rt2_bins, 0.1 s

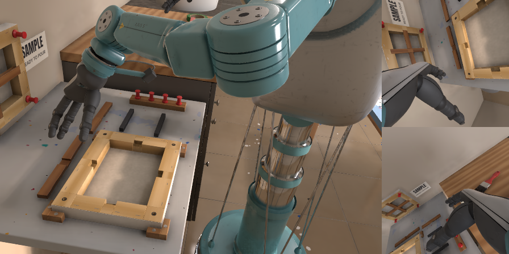R 459 -44 348, 7 87 -49, 86 -30 -41, 96, tips 15 -12 123, 21 106 124, 4 106 125. L 378 537 205, -15 68 -71, -86 26 43, 96, tips 15 12 123, 23 -106 124, 6 -106 125. Base. Camera -25 917 579, 31 -78 -54, -90 -43 10

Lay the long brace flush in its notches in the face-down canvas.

0 128 128 128 128 128 128 0 128 128 128 128 128 128 128 128 128 131 124 123 121 123 138 0 128 128 128 128 128 128 128 128 128 128 128 128
